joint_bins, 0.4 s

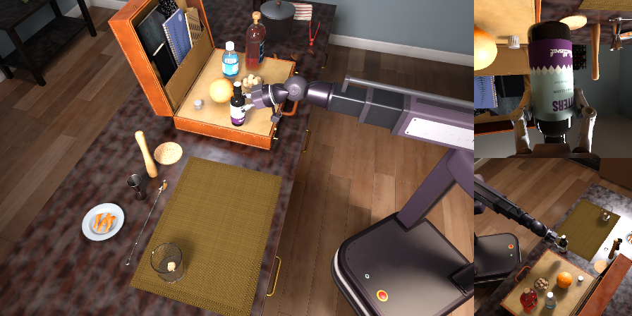R joints 48 72 70 26 -28 -30, 613 -562 194, 75 -52 -42, 57 82 -1, 45. Torso joints 677. Camera 960 118 895, -28 -55 -79, -88 47 -1

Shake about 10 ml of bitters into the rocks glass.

98 144 144 119 127 127 128 128
